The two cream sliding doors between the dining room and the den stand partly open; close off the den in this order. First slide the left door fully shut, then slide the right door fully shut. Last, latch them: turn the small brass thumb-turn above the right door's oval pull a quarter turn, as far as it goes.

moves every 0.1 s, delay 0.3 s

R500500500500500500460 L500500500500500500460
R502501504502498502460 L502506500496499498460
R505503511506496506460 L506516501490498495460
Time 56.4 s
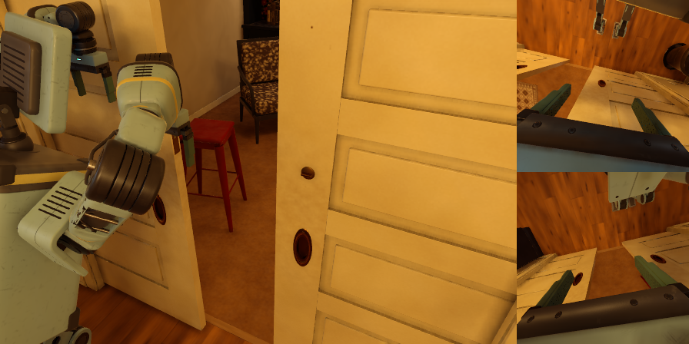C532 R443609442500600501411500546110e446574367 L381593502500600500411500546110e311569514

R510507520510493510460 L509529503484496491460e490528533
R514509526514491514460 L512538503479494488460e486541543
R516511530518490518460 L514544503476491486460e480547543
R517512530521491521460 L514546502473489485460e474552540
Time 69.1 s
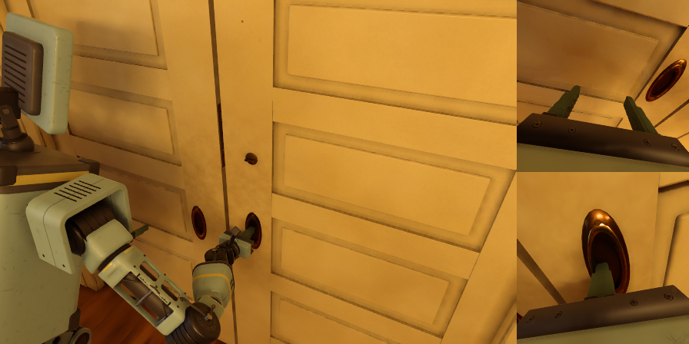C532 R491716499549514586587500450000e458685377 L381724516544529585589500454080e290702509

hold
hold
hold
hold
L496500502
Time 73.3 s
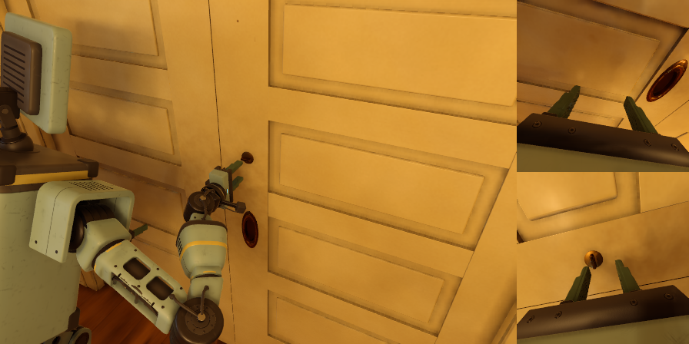C532 R483644486546501589500600500045e465661362 L380724516544529585589500454080e289702509

hold
R504494505501500500489
R507488511501500500481
R509488516
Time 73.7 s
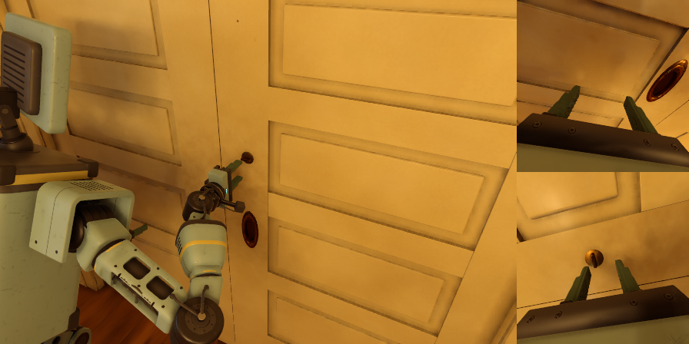C532 R483644486546501589500600499045e465661362 L380724516544529585589500454080e289702509

R509492516500500500495
R507496513
R504499509
R503500504
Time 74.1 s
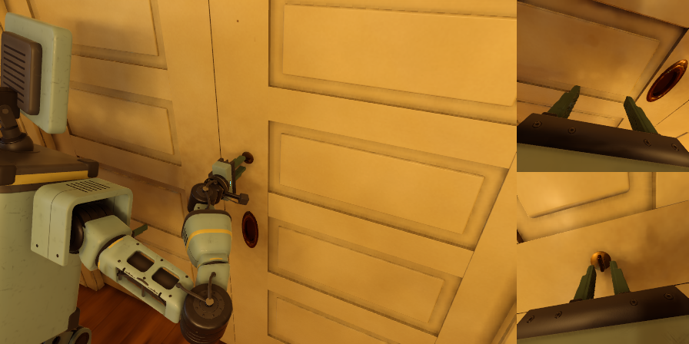C532 R486640491546500589500600500022e469656366 L380724516544529585589500454080e289702509

R501500501
hold
R500500500500500500478
R500500500
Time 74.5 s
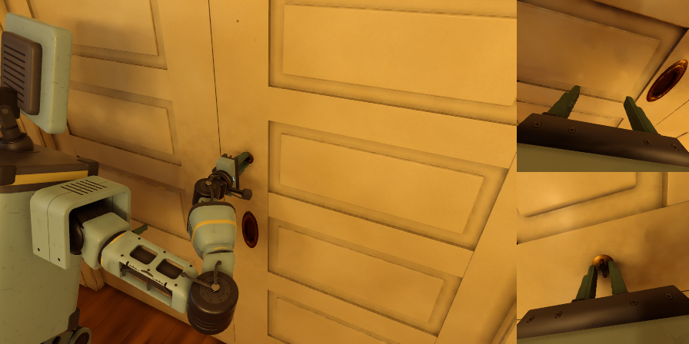C532 R488639494546500589500600501022e473651370 L380724516544529585589500454080e289702509

hold
hold
R500499500500500498500
R500499500497500493500
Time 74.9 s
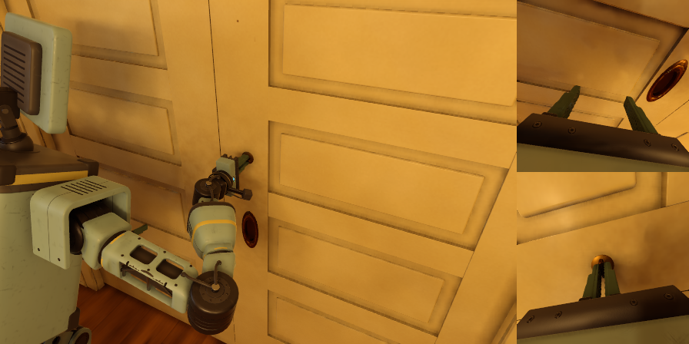C532 R488639494546500589500600500008e473651370 L380724516544529585589500454080e289702509

R500499500492500485500
R500499500487500475500
R500499500483500467500
R500499500480500461500
R500499500478500458500
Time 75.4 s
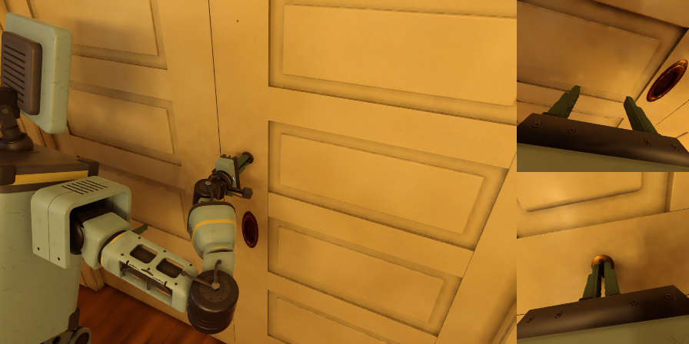C532 R488639494546499589510599496008e473650369 L380724516544529585589500454080e289702509

R500499500478499457500
R500498500478499456500
R499498500479499460500
R499498500482499465500
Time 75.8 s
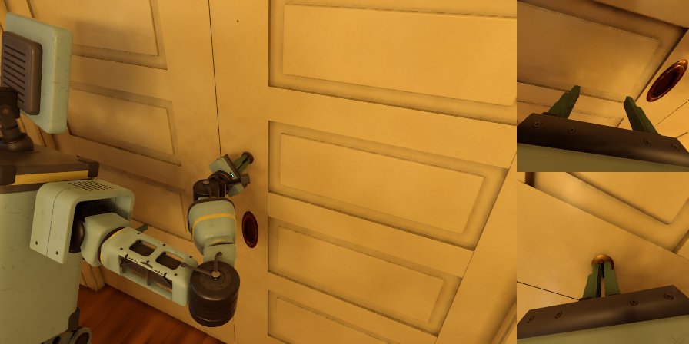C532 R488639494546499589559575470008e474643369 L380724516544529585589500454080e289702509

R499498500486499472500
R499498500489499478500
R499498500492499484500
R499498500495499489500
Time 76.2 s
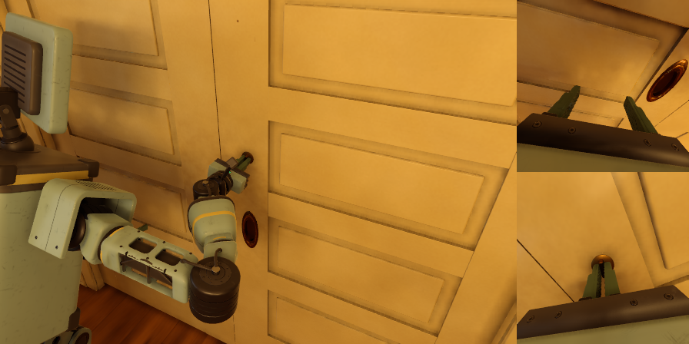C532 R488639494546500589587519455008e474640369 L380724517544529585589500454080e289702509

R498498500497499492500
hold
hold
R498498500499499497523
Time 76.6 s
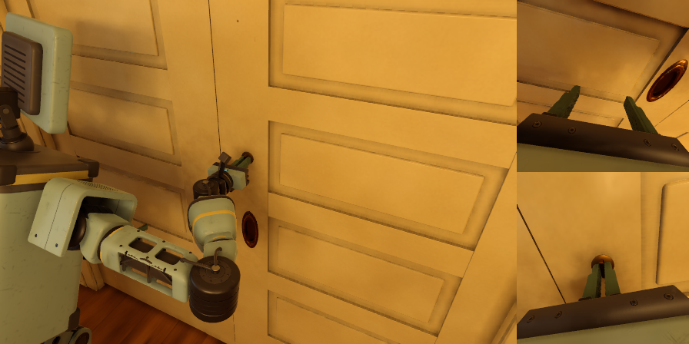C532 R488639494546500589588494454009e475640369 L380724517544529585589500454080e289702509

hold
hold
hold
R501502499
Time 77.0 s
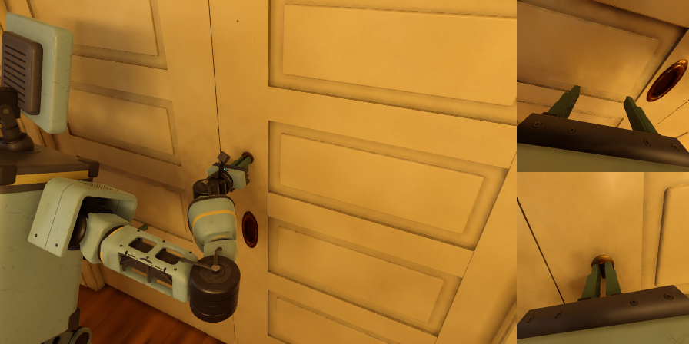C532 R488638494546499589588491454017e475640369 L380724516544529585589500454080e289702509

R497502493500499501500
R494503484499497503540
R497509474498495505540
R503515468497494506540
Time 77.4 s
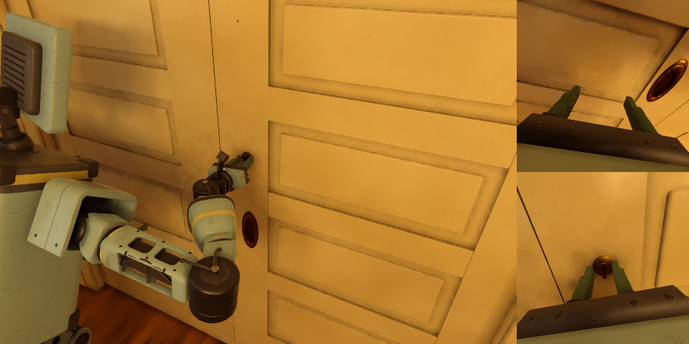C532 R488639494546500589588490455032e474640369 L380724516544529585589500454080e289702509

R510521465497493507500
R518524465497492507500
R523525465499495505500
R525525466500498502500
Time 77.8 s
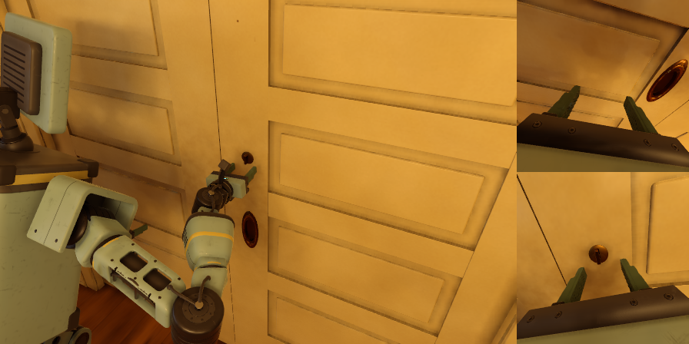C532 R487643484540505592592494461069e465651357 L380724516544529585589500454080e289702509

R525524466
R523522469
R518518475
R512513482
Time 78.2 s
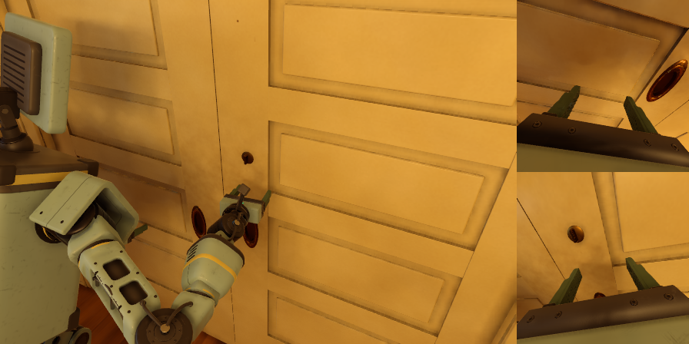C532 R496653468532509594595500468080e453646343 L380724516544529585589500454080e289702509

R506507490
hold
hold
R500500501
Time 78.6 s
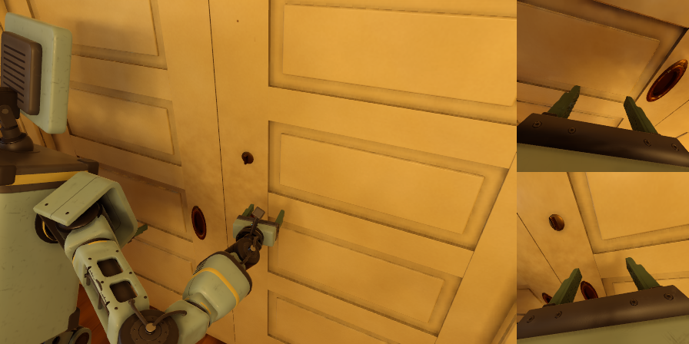C532 R504661456532509594595500468080e449641339 L380724516544529585589500454080e289702509

hold
hold
R500499501
hold
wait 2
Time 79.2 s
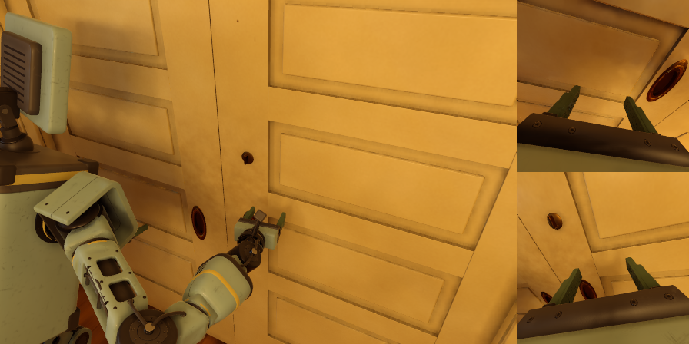C532 R505662456532509594595500468080e449641339 L380724516544529585589500454080e289702509

hold
hold
hold
hold
